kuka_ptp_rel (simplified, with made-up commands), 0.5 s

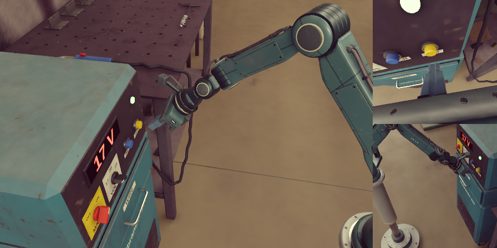R joints 9 41 98 -23 1 -24, 628 11 954, 65 29 -70, 41 -91 0, 0. Camera 148 491 1554, 45 -60 -67, -81 -59 -2

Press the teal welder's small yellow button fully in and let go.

PTP_REL {A1 -0.92, A2 1.16, A3 -2.22, A4 0.58, A5 0.72, A6 1.03}
GRIP(0.2)
